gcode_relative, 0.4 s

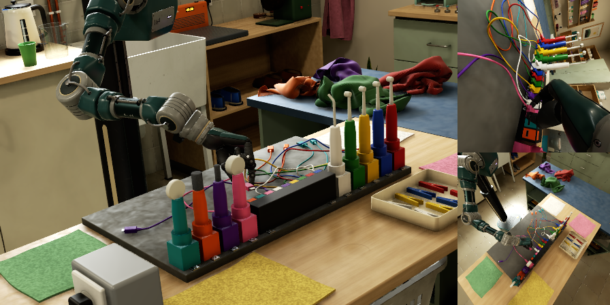R 573 -492 89, 47 -35 -81, 66 75 5, 3, tips 14 34 125, 16 59 126, 7 45 63, -10 43 56, -22 42 51. Base. Camera 1215 -1863 710, -42 84 -34, 91 41 -8

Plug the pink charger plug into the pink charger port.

G91 G1 X4.6 Y-3.4 Z-10.7 A-0.2 B0.0 C14.2 S0.0
M100 (thumb) -1.4 -11.4 5.2
M100 (index) -2.7 11.1 6.8
